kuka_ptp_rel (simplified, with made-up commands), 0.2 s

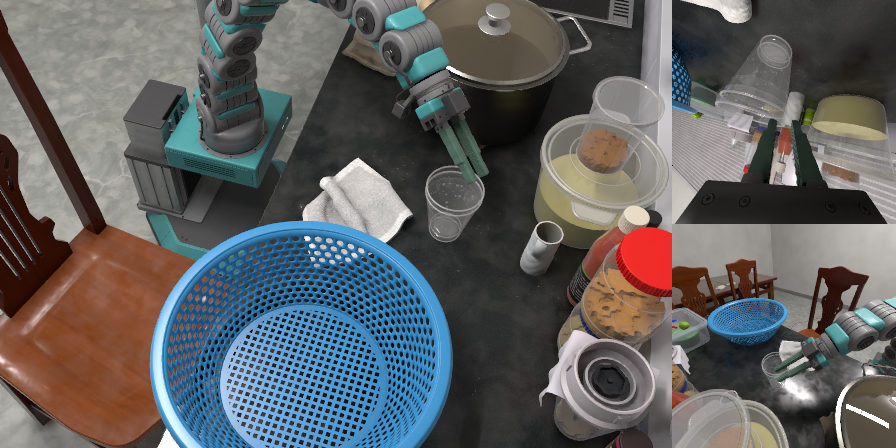R joints 43 5 -11 15 14 16 -5, 663 -344 921, 66 -52 -54, 51 84 -19, 20. Torso joints 199. Camera 633 -1111 1778, -15 56 -81, 96 29 2

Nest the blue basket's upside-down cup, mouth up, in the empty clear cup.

PTP_REL {A1 0.21, A2 0.00, A3 0.12, A4 -0.36, A5 -0.20, A6 0.49, A7 0.02}
GRIP(60.4)
